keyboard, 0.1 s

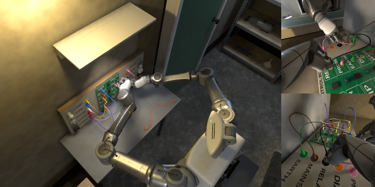R -1 1314 978, -65 47 60, -68 0 -73, 0, tips 17 41 134, 18 58 136, 7 47 73, -11 43 65. L -83 1203 884, -64 47 61, -69 -1 -73, 0, tips 17 -43 134, 24 -50 134, 7 -47 72, -11 -44 63. Base. Camera 1492, 5 83 55, 100 -6 0

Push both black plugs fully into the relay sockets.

R> a2 w2 ring 0 0 -1 L> a2 w1 middle 0 -1 -1
